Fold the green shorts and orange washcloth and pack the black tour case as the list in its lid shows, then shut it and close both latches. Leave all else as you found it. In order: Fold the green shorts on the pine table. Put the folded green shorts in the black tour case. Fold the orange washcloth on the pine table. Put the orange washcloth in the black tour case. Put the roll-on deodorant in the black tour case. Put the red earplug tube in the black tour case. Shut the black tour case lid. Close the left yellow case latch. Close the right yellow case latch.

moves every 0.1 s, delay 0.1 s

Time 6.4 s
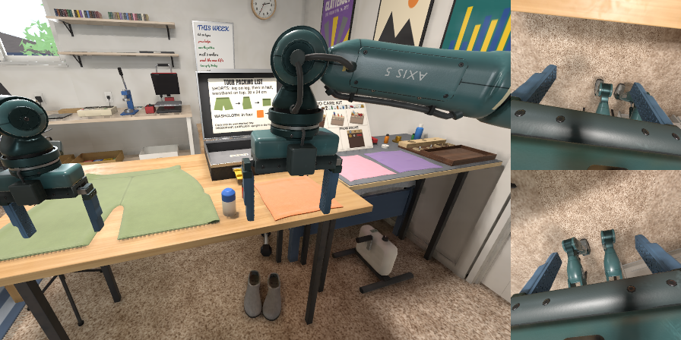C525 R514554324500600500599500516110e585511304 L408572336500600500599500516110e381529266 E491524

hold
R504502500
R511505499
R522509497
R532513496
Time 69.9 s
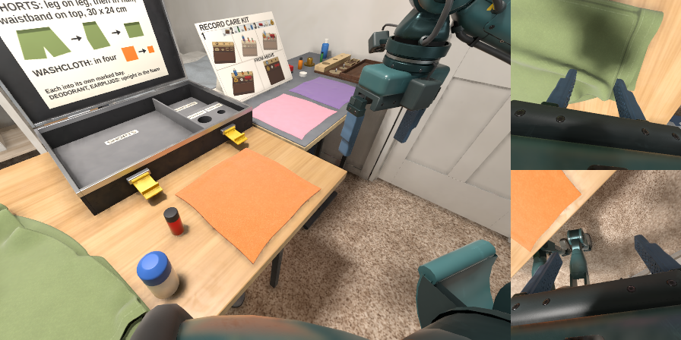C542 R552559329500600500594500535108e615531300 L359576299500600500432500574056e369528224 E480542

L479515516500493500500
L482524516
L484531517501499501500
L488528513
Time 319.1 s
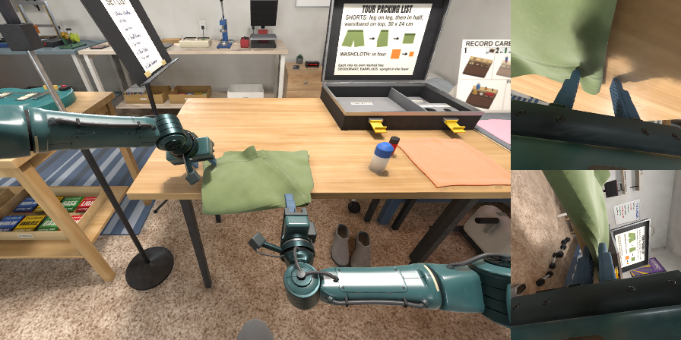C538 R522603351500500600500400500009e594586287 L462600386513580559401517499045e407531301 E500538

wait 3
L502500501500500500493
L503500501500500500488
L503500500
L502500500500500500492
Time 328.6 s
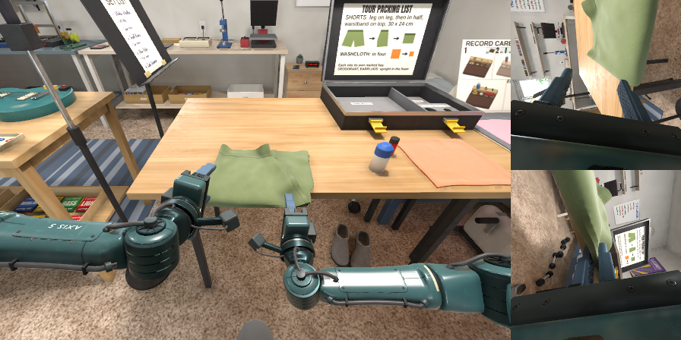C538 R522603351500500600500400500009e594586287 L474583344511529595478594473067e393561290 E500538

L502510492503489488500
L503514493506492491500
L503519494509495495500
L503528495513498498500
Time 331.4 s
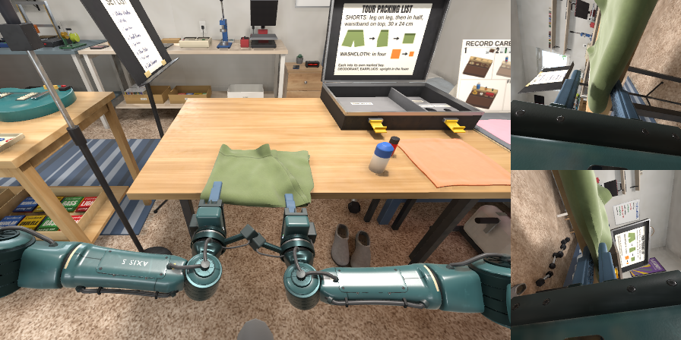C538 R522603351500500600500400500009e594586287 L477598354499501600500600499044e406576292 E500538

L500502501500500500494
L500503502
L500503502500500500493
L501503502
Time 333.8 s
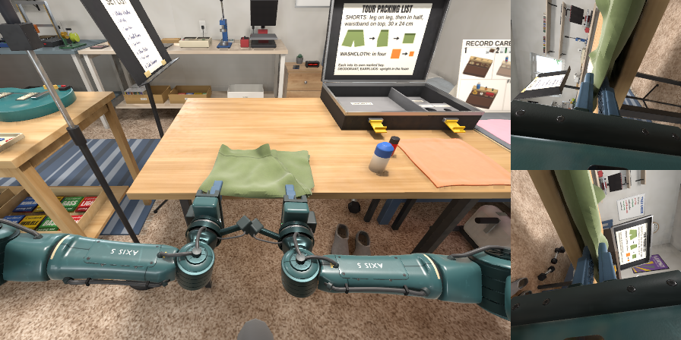C538 R522595353504506600500400506009e593584289 L477593356505506600500600494009e402573292 E500538

R500476508495501501500 L500477506495500500500
R500476509494500501500 L499477508494499500500
R500477510494499500500 L499478509494499501500
R500477512494499500500e502482510 L500477509494499501500
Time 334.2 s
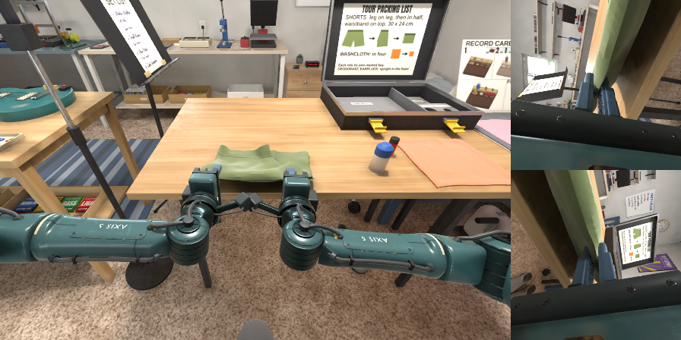C538 R522585356505515599501401514009e593579293 L477583359505514599499599486009e400566294 E500538

R500478512494499501500 L500477509494499500500
R500477512494499501500 L500477510494499500500
R500478512494498500500 L500478511494499500500e504480507
R500478513494498500500 L500478511494499500500
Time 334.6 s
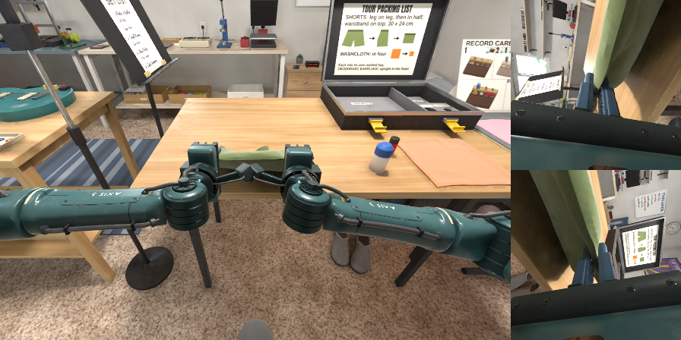C538 R522575362503523597501403523008e593572297 L477574363503523597500597477008e401559296 E500538

R500478514494499500500 L501479512494499500500
R500479516494499500500 L500480514494499500500
R500480516494499500500 L500480514494499500500
R500480515494499501500 L500479514494499500500
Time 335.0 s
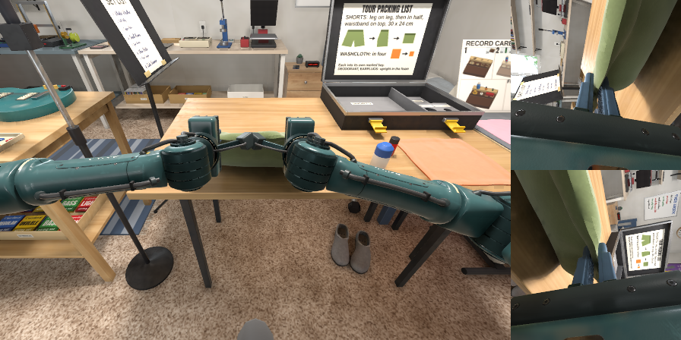C538 R522566368502532595500405532008e592566300 L477565368502532595500595468008e403551299 E500538

R500478514494499501500 L500479512494499501500
R500478512494498500500 L500479511495499501500
R500478508495499500500 L500478508495499500500
R500476506496500500500 L500476506495499500500
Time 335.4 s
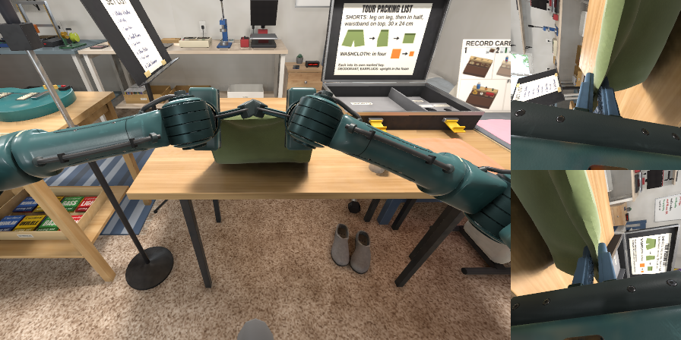C538 R522558374500541591500409541008e590559303 L477556374500539592500592461008e405545301 E500538

R499475505496500500500 L500476505496500500500
R499474504496500500500e494479506 L500475505496500500500
R500475503496500500500 L500474504496500500500
R500474502496499500500 L500474502496500500500e505481501
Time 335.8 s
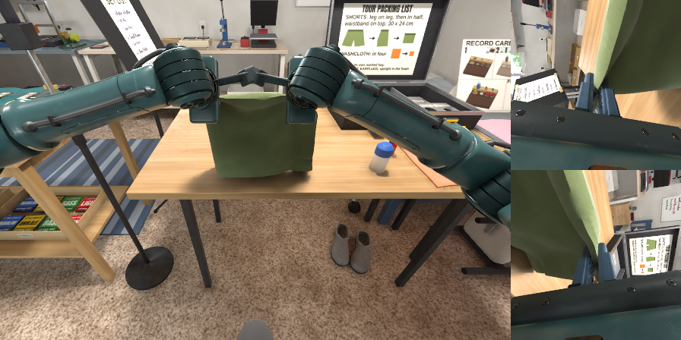C538 R522547376500546589500411546008e587552306 L477545376500546589500589454008e408539302 E500538

R500479501496499500500 L500480501497500500500
R500485500 L500486500498500500500
R500493500 L500493500
L500497500499500500500
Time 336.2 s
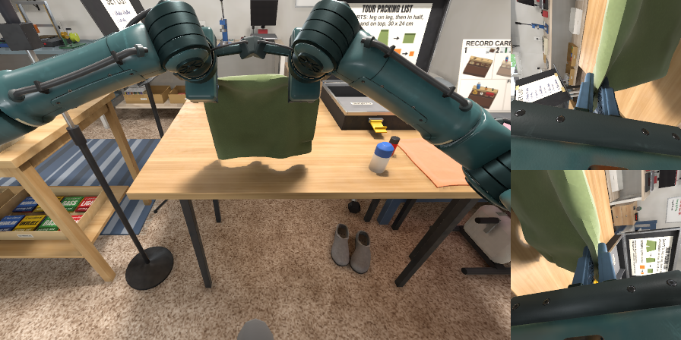C538 R522539377499550587499413550008e585545307 L477538376500549587500587451008e410533303 E500538

hold
hold
hold
hold
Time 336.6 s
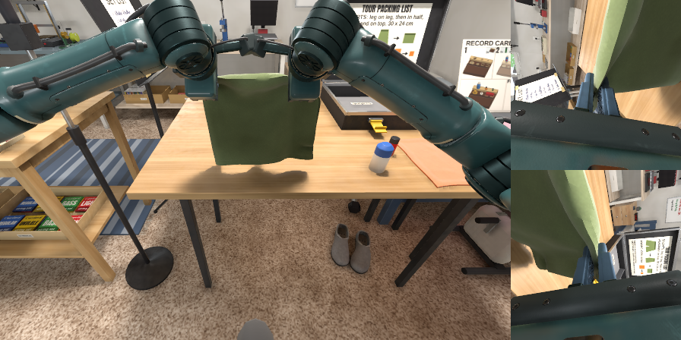C538 R522539377499550587499413550008e585545307 L477537376500550587500587450008e410532303 E500538

hold
R500499500 L500499500
R500495500e499495500 L500495500e500495500
R500487500499500500500e499487500 L500487500e500488500
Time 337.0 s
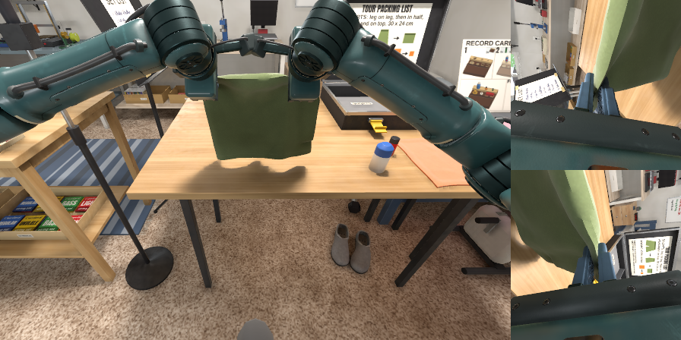C538 R522539377499550587499413550008e585545307 L477537376500550587500587450008e410533303 E500538

R500479499e499480500 L500479499e500481500
R500474499e499476500 L500475499e500477500
R500471500e499474500 L500472500e500474500
R500474500e499476500 L500474500e500475500
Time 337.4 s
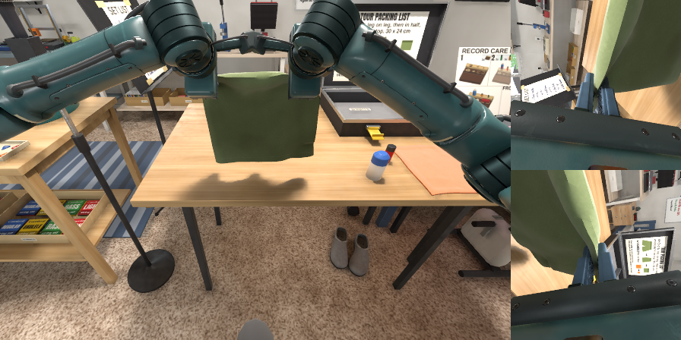C538 R522538377499551586499414551008e584544307 L477536376500550587500587450008e410532303 E500538

R500477500e500477500 L500476500e500477500
R500481500e501479500 L500480500e499479500
R500485500e502482499 L500486500e499482500
L500494499
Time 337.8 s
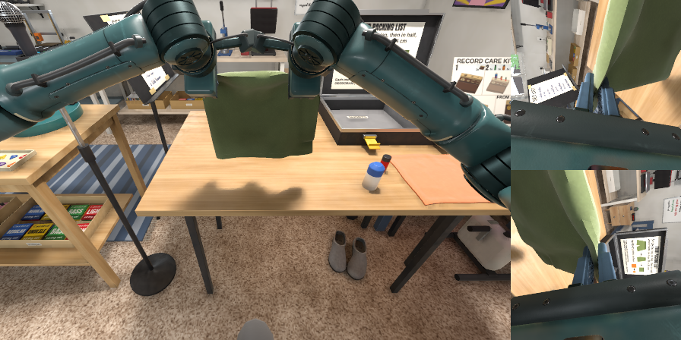C538 R522539377499551586499414551008e584545307 L477537376500550587500587450008e410533303 E500538

hold
hold
hold
hold
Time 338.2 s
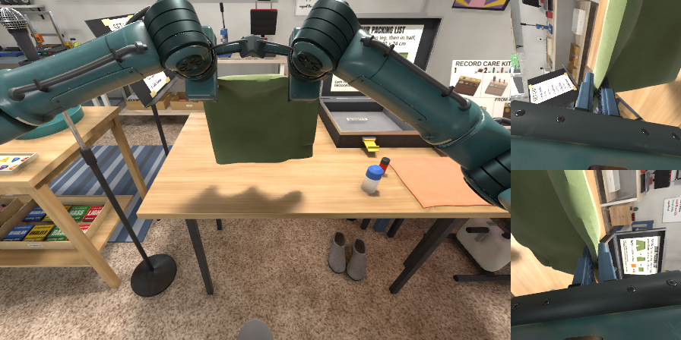C538 R522540377499551586499414551008e585545307 L477538376500550587500587450008e410533303 E500538

L500499500
hold
hold
hold
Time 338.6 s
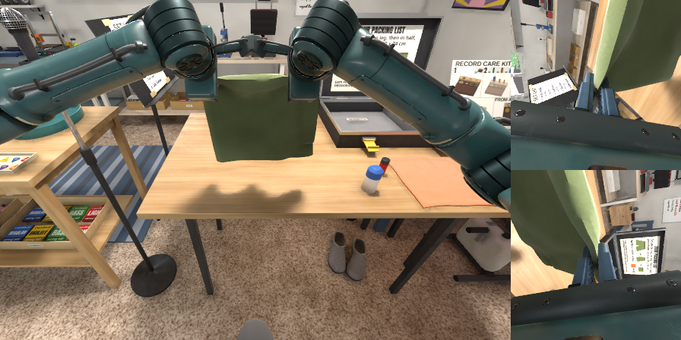C538 R522540377499551586499414551008e584545307 L477538376500550587500587450008e410533303 E500538

hold
hold
hold
hold
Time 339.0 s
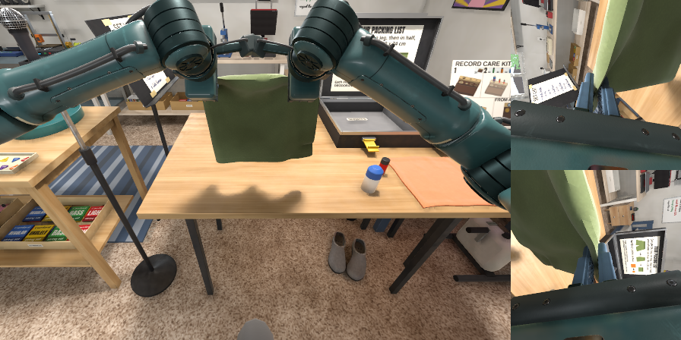C538 R522540377499551586499414551008e584545307 L477538376500550587500587450008e410533303 E500538

hold
hold
hold
hold
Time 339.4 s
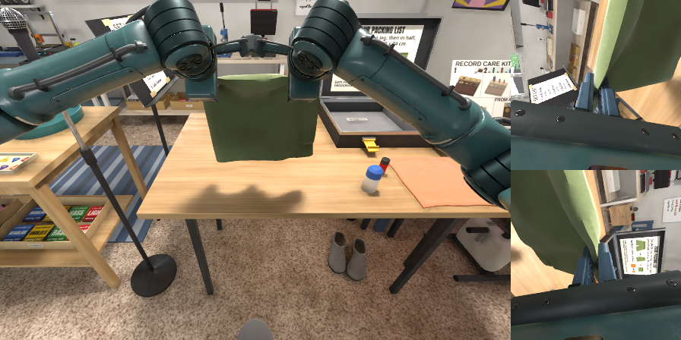C538 R522540377499551586499414551008e584545307 L477538376500550587500587450008e410533303 E500538

hold
hold
hold
hold
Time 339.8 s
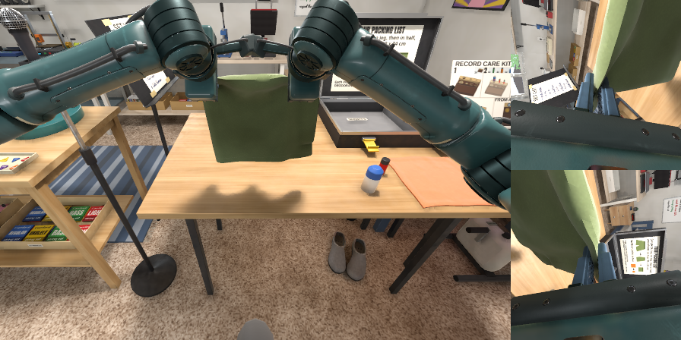C538 R522540377499551586499414551008e584545307 L477538376500550587500587450008e410533303 E500538

hold
hold
hold
hold
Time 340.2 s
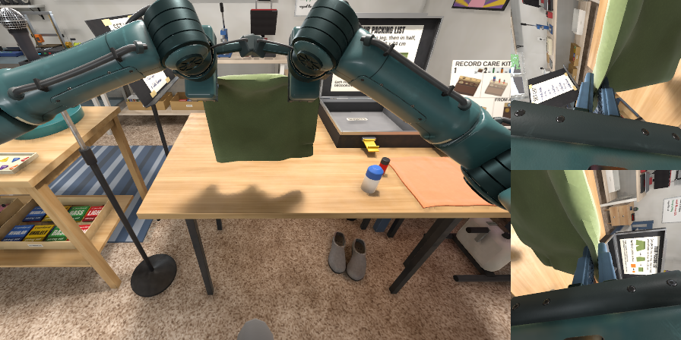C538 R522540377499551586499414551008e584545307 L477538376500550587500587450008e410533303 E500538

hold
hold
hold
hold
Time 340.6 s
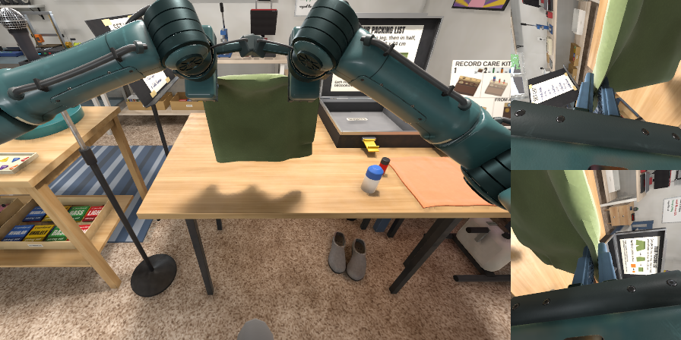C538 R522540377499551586499414551008e584545307 L477538376500550587500587450008e410533303 E500538

hold
hold
hold
hold
hold
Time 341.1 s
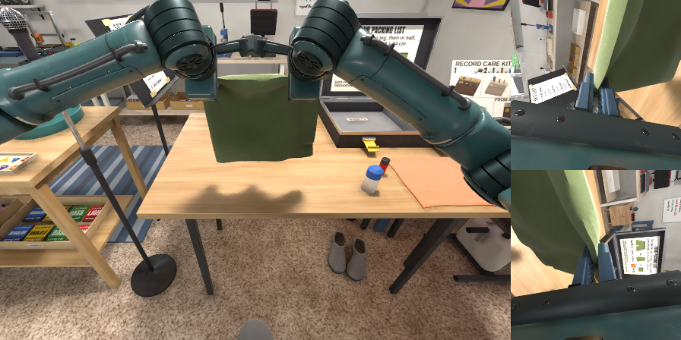C538 R522540377499551586499414551008e584545307 L477538376500550587500587450008e410533303 E500538

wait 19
B501498500
B503495500
B505492500
R501500500 B507490500
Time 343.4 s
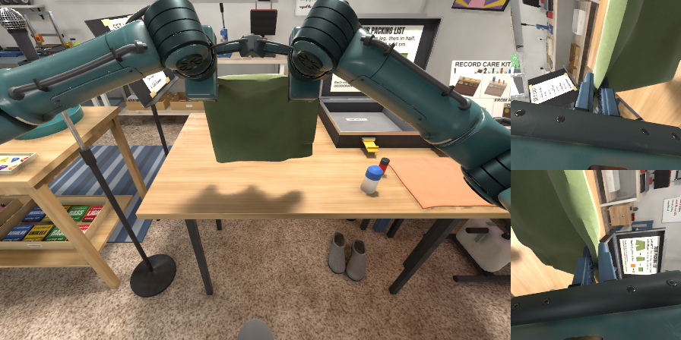C538 R522539377499551586499414551008e585545307 L477538376500550587500587450008e410533303 E500538

B509487500
B510485500
B512483500
B513480500
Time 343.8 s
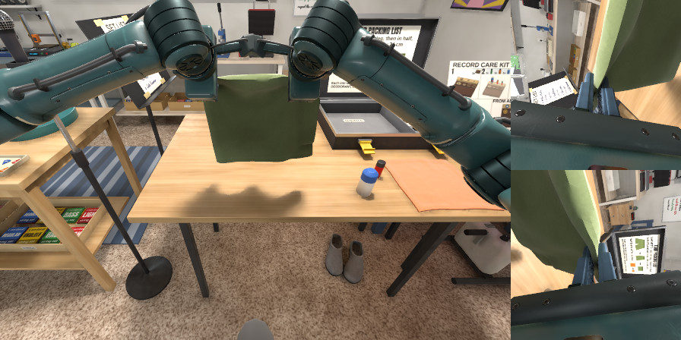C538 R522539377499551586499414551008e585545307 L477538376500550587500587450008e410533303 E500538

B515477500
B517475500
B518473500
B519471500
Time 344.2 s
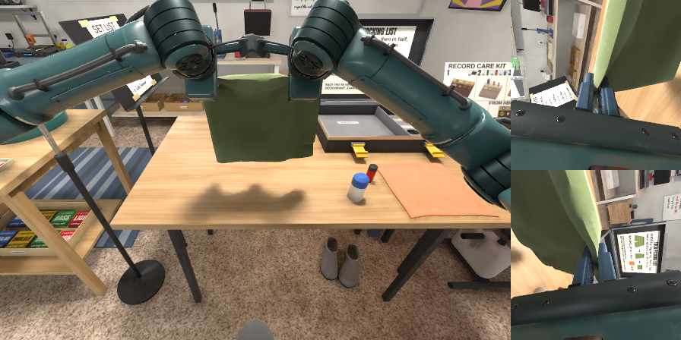C538 R522539377499551586499414551008e584545307 L477538376500550587500587450008e410533303 E500538

B520469500
B522468500
B523466500
B523465500
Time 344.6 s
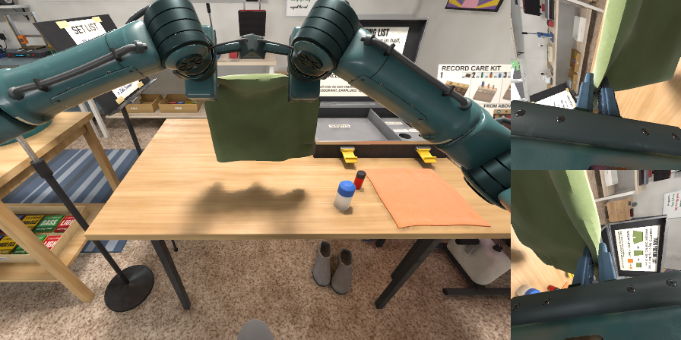C538 R522539377499551586499414551008e585545307 L477538376500550587500587450008e410533303 E500538

B524463500
B525462500
B526461499
B527460499
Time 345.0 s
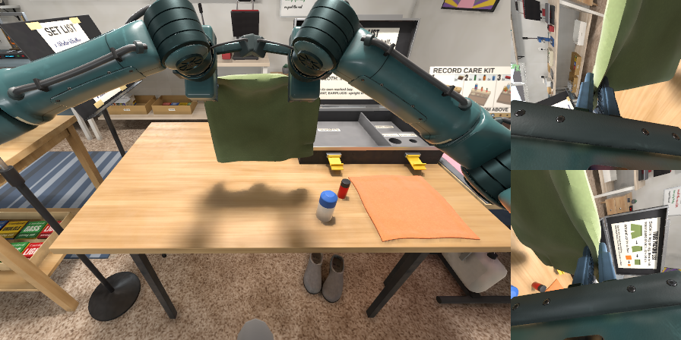C538 R522539377499551586499414551008e585545307 L477538376500550587500587450008e410533303 E500538

B527460500
B527460500
B527460500
B527460500
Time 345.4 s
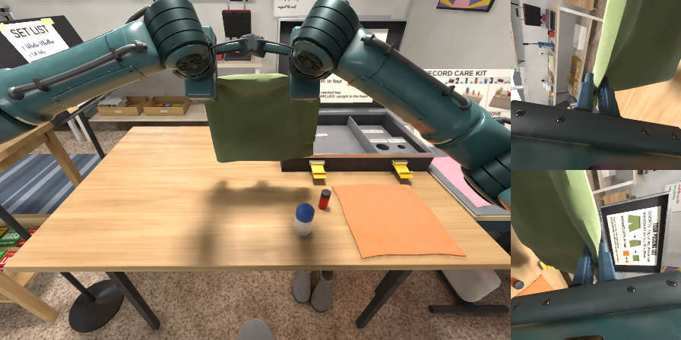C538 R522539377499551586499414551008e587545309 L477538376500550587500587450008e412533304 E500538

B526460500
B526460500
B526460500
B526461500
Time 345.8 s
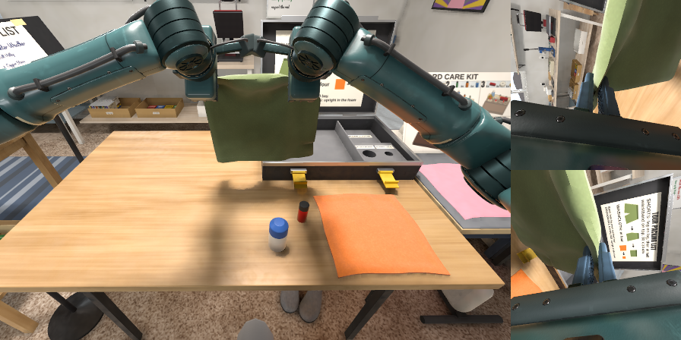C538 R522539377499551586499414551008e585545307 L477538376500550587500587450008e410533303 E500538

B526462500
B525464500
B523465500
B522466500
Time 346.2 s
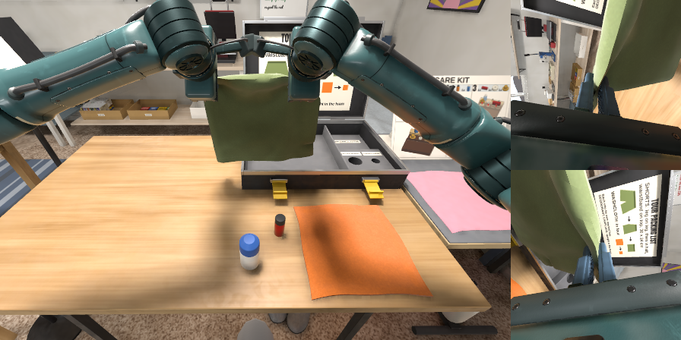C538 R522540377499551586499414551008e584545307 L477538376500550587500587450008e410533303 E500538

B521468500
B521469500
B519471500
B517474500
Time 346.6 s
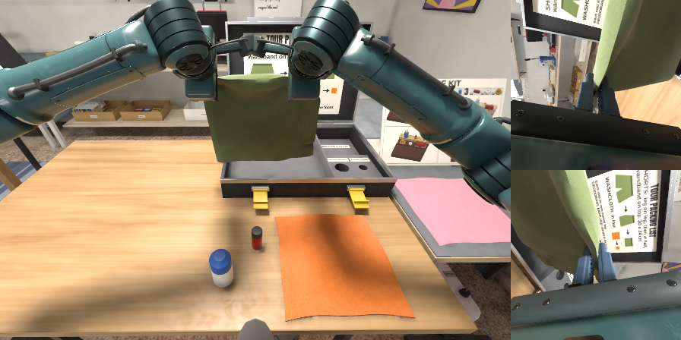C538 R522540377499551586499414551008e585545307 L477538376500550587500587450008e410533303 E500538

B516476500
B515478500
B513480500
B512483500
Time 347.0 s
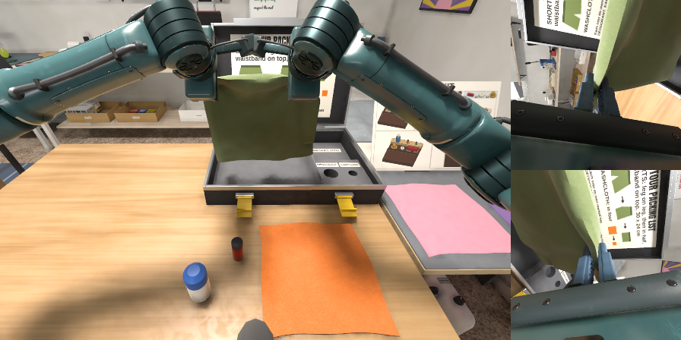C538 R522540377499551586499414551008e586545308 L477538376500550587500587450008e411533303 E500538

B510485500
B508488500
B506490500
B505493499
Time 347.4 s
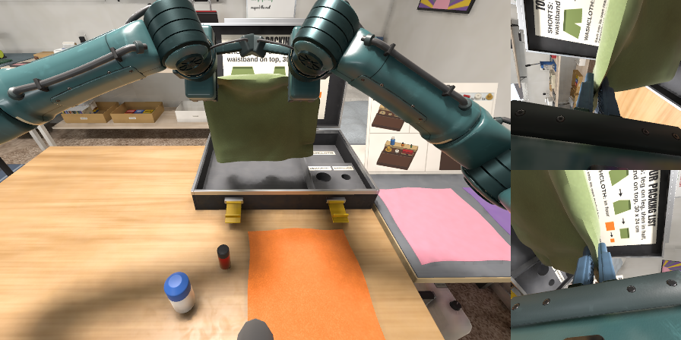C538 R522540377499551586499414551008e584545307 L477538376500550587500587450008e410533303 E500538

B503496500
hold
hold
hold
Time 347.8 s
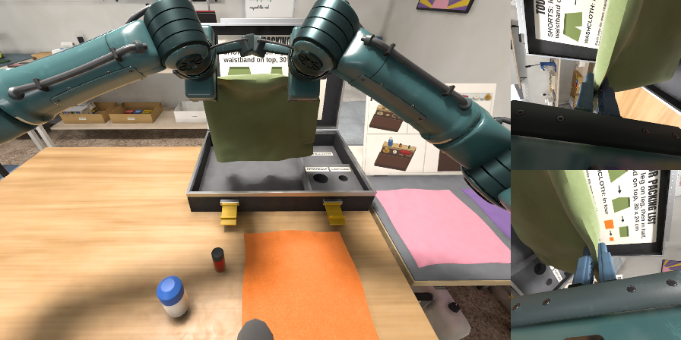C538 R522540377499551586499414551008e584545307 L477538376500550587500587450008e410533303 E500538

hold
hold
hold
hold
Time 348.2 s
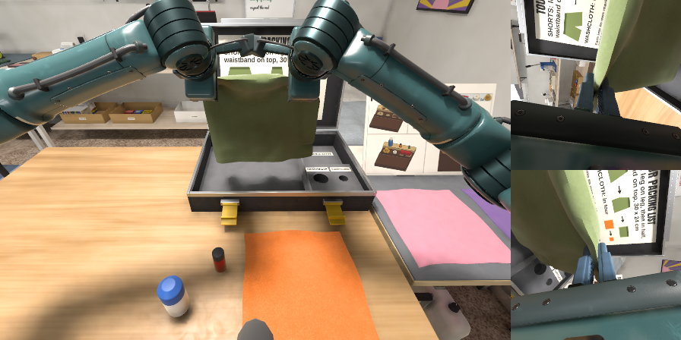C538 R522540377499551586499414551008e585545307 L477538376500550587500587450008e410533303 E500538

hold
hold
hold
hold
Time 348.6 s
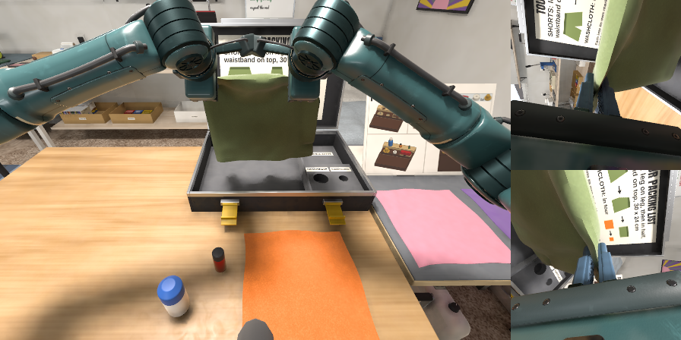C538 R522539377499551586499414551008e585545307 L477538376500550587500587450008e410533303 E500538

hold
hold
hold
hold
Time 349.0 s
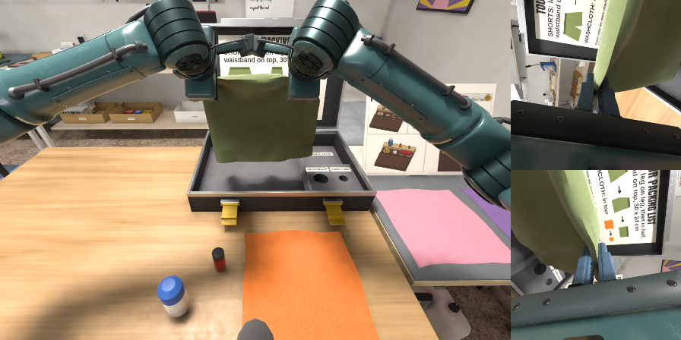C538 R522539377499551586499414551008e585545307 L477538376500550587500587450008e410533303 E500538

hold
hold
hold
hold
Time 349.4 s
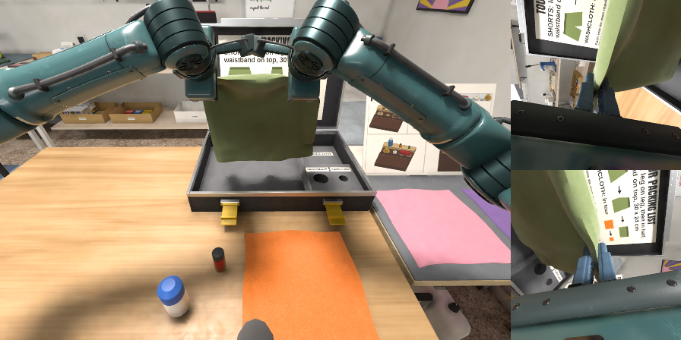C538 R522539377499551586499414551008e585545307 L477538376500550587500587450008e410533303 E500538

hold
hold
hold
hold
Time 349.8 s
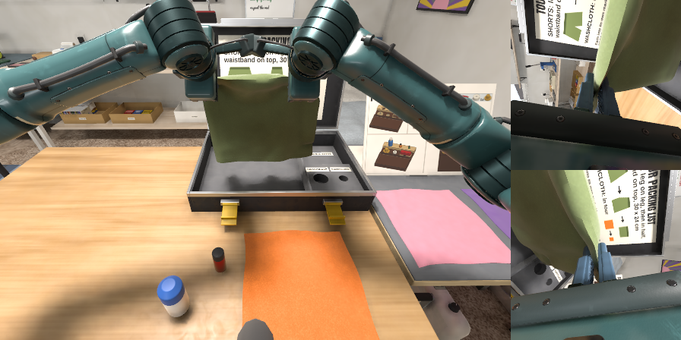C538 R522539377499551586499414551008e585545307 L477538376500550587500587450008e410533303 E500538

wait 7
R499500504501500500500 L499500504501500500500
R497500510502500500500 L497500510502500500500
R495500517503500500500 L495500517503500500500
R494500522504500500500 L494500522504500500500
R495501524505500500500 L494502524504500500500
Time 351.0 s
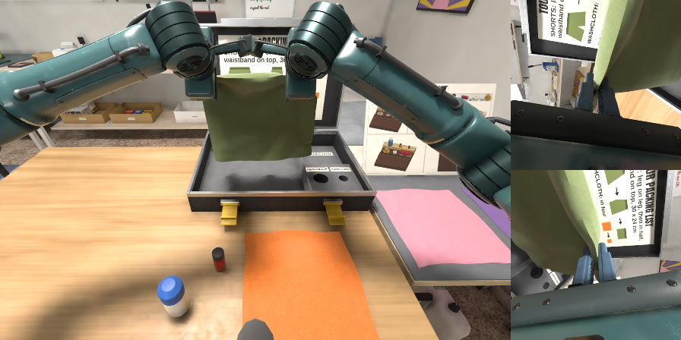C538 R521540381499548588499412548008e583545308 L475538380500548588500588452008e410534303 E500538

R495502524505500500500 L495503524504500500500
R495502523505500501500 L496503523505500500500
R495503523505500501500 L496503523505500500500
R496503523505500500500 L496503523505500500500
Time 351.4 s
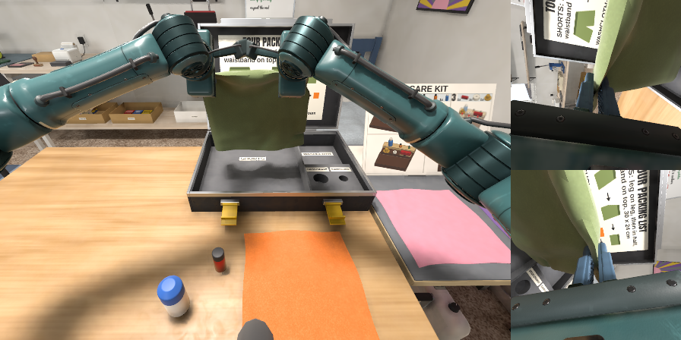C538 R518540391499542591500409542008e579547309 L473539391500542591500591458008e411536304 E500538

R497504522505500500500 L496503522505500500500
R498504522505500500500 L497504522505500500500
R498504522505500500500 L498504522505500500500
R498504523505500500500 L499505523505500500500
